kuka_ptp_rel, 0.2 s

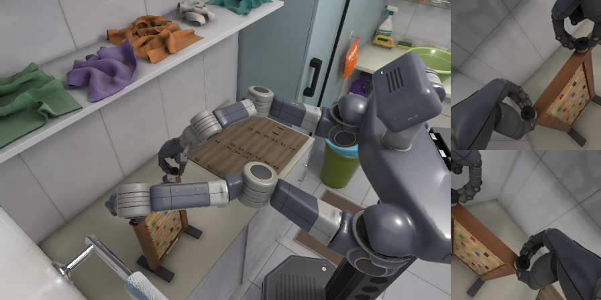R joints 9 97 -74 66 56 -92 64, 623 -26 1141, 0 0 -100, 98 -19 0, 22, tips 15 29 124, 24 66 125, 7 65 125, -10 43 56, -22 42 51. L joints -18 98 76 43 -52 -89 -63, 689 153 1142, 0 -1 -100, -75 66 -1, 22, tips 16 -28 124, 23 -64 125, 6 -65 125, -10 -43 56, -22 -42 51. Torso joints 609. Base. Camera 377 571 1852, 9 -70 -70, -99 -14 0

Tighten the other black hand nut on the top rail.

R: PTP_REL {A1 0.30, A2 -0.05, A3 0.15, A4 0.17, A5 0.16, A6 0.23, A7 -0.61}
R: GRIP(6.9)
R: SET_thumb({thumb_x -1.0, thumb_y -5.0, thumb_z 1.9})
R: SET_index({index_x 0.4, index_y 2.8, index_z 1.1})
R: SET_middle({middle_x 0.2, middle_y 3.6, middle_z 1.1})
L: PTP_REL {A1 -0.73, A2 -0.16, A3 -0.36, A4 0.93, A5 -0.21, A6 0.39, A7 0.48}
L: GRIP(6.5)
L: SET_thumb({thumb_x 1.0, thumb_y 5.0, thumb_z 2.0})
L: SET_index({index_x 0.4, index_y -1.6, index_z 1.2})
L: SET_middle({middle_x -0.6, middle_y -2.1, middle_z 1.7})
